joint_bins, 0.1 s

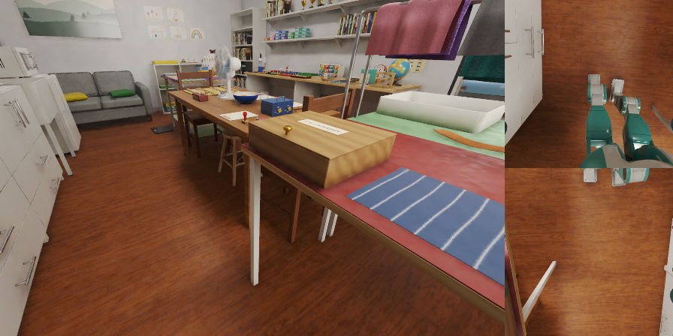R joints 104 59 -50 113 116 -110 -6, 347 -129 1167, 0 0 -100, 0 100 0, 126, tips 0 -75 146, 12 74 147, -12 74 147. L joints 108 67 -60 116 -62 103 -11, 349 152 1153, 0 0 -100, 0 -100 0, 126, tips 0 75 145, 12 -74 147, -12 -74 147. Torso joints 478. Base. Head -34 29. Camera 182 -51 1059, 73 -49 -48, -56 -83 0

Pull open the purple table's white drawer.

129 128 128 129 128 128 129 255 128 128 128 128 128 128 128 128 128 128 129 128 129 128 128 128 255 128 128 128 128 128 128 128 128 128 128 142 128 128 128 128
